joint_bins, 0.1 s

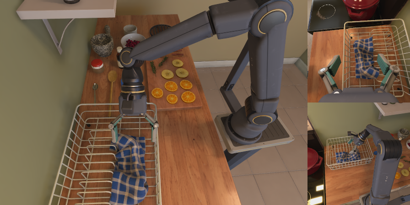R joints 23 21 8 100 42 71 66, 525 38 217, 10 67 -74, 99 -15 -1, 96. Camera 517 241 673, -12 -58 -81, -98 18 2

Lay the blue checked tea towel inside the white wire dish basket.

done
